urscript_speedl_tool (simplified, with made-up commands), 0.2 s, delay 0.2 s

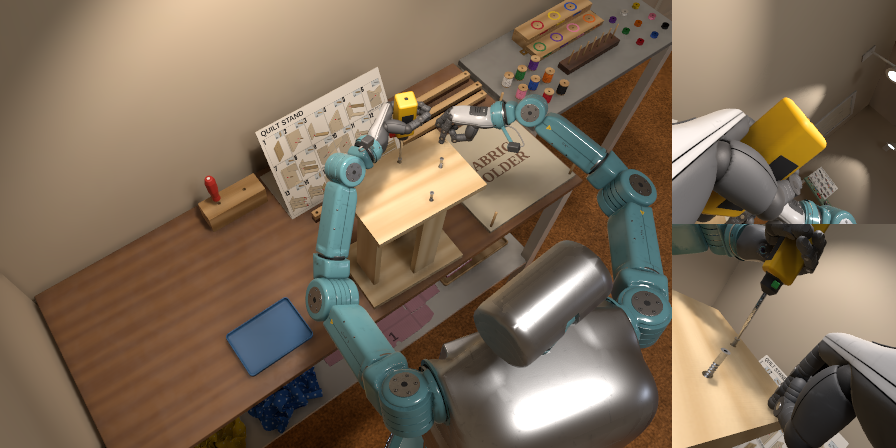R 237 1191 943, -50 86 -2, -83 -48 29, 0, tips 21 44 80, 18 44 123, 6 44 75. L 176 1027 885, 99 -6 13, 13 0 -99, 0, tips 18 -38 119, 21 -52 122, 5 -41 119. Base. Camera 2397, -2 86 51, 100 2 0

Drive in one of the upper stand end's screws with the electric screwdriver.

right: speedl(in_tool([0.000, 0.000, 0.000, 0.00, 0.00, 0.00]), a=5)
right: rq_move(255)
right: set_thumb([0.000, 0.000, 0.000])
right: set_index([0.000, 0.000, 0.000])
right: set_middle([0.000, 0.000, 0.000])
left: speedl(in_tool([-0.005, -0.001, -0.005, 0.00, 0.00, 0.00]), a=5)
left: rq_move(255)
left: set_thumb([0.000, 0.000, 0.000])
left: set_index([0.000, 0.000, 0.000])
left: set_middle([0.000, 0.000, 0.000])
set_base([0.000, 0.000, 0.00])
